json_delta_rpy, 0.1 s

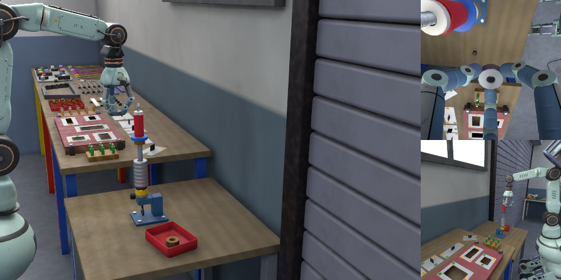R 356 -2 384, 0 1 -100, -78 62 1, 29, tips 0 -22 146, 19 11 146, -20 11 146. Base. Camera -319 -1431 753, 57 77 -29, 80 -60 0

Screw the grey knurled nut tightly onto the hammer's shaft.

{"arm": {"position": {"x": 7.5, "y": -13.1, "z": 17.2}, "rotation": {"roll": 0.1, "pitch": 0.0, "yaw": 1.5}, "grip": 0.10}}
